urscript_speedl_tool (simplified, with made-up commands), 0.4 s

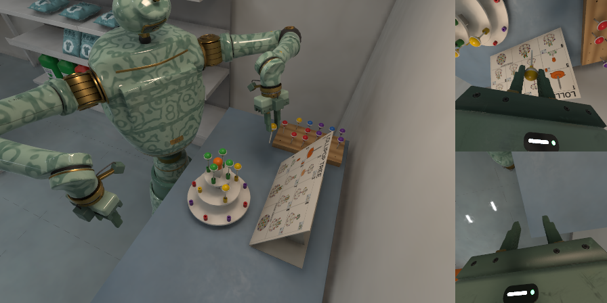R -307 610 306, 1 100 1, 93 0 -36, 45. L 166 598 658, 16 95 -25, 87 -1 50, 26. Base. Camera 892, 1 74 67, 100 -1 0

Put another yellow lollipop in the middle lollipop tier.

right: speedl(in_tool([0.000, 0.000, 0.000, 0.00, 0.00, 0.00]), a=5)
right: rq_move(150)
left: speedl(in_tool([0.043, -0.235, -0.031, 0.04, -0.01, 0.14]), a=5)
left: rq_move(203)
set_base([0.000, 0.000, 0.000])
